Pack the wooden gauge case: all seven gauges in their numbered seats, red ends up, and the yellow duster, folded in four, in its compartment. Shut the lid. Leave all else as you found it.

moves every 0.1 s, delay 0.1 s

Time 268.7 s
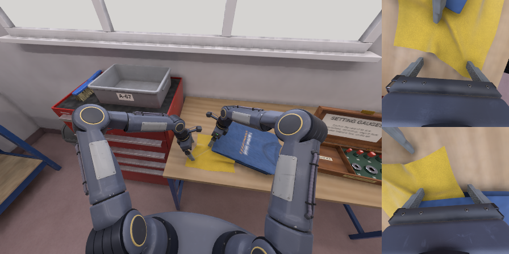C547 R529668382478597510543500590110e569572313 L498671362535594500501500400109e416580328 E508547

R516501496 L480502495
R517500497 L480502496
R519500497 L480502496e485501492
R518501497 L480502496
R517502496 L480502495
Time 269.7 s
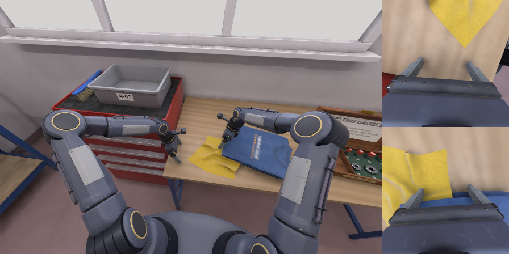C547 R544669378478597511543500590110e578570309 L480671359535594500501500400109e403578319 E508547

R504500499 L494501498
R501500499
hold
hold
R500499499501500502500 L503491499500500501460
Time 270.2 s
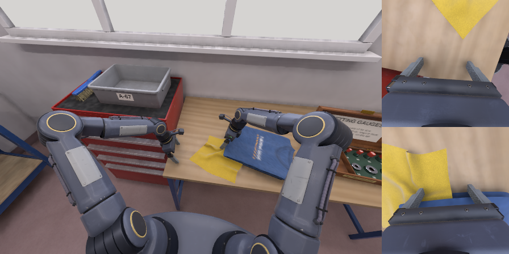C547 R545669378478597511543500590110e579570308 L477671358535594500500500400109e402577317 E508547

R500498500502501504500 L511483499500502502460
R499497500503501505500 L527483499501507507460
R498497500503501506500 L539490498502513514460
R499498500503501507500 L545495499503518516460
R499498500503500507500 L541498500503520514469e551506527
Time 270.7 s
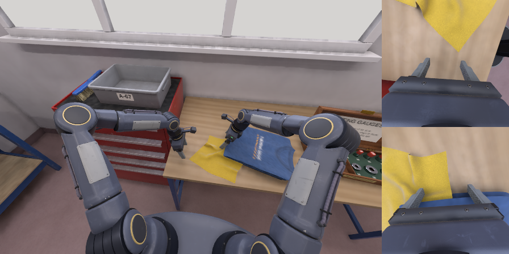C547 R545668378471594515544500590110e582571306 L490665358522598498487501401070e413574322 E508547

R498498499503500506500 L533499500503523511500e541511522
R498498499502500504500 L528500501504526509500
R499498499501501502500 L523501501504525507500
L519502501503522506500
L515506501502515504500
